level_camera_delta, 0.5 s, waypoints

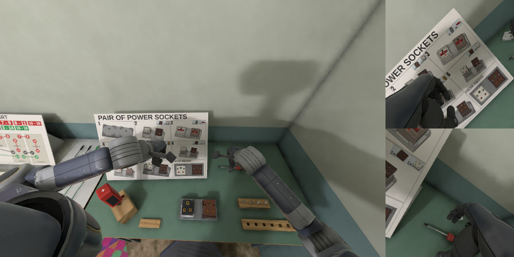R 182 560 332, 0 100 0, 17 0 99, 68, tips 15 5 125, 24 88 125, 7 88 125, -10 40 66, -22 39 59. L -130 470 294, 0 100 0, -17 0 -99, 4, tips 17 -33 107, 18 -61 108, 6 -43 74, -10 -40 66, -21 -39 60. Base. Camera 693, 0 70 71, 100 0 0

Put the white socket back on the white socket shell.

R596555638500435500501t500500500i500500500m500500500r500499501l500500500 L500500499500500500501t500500500i500500500m500499500r500500500l500500499 B500500500
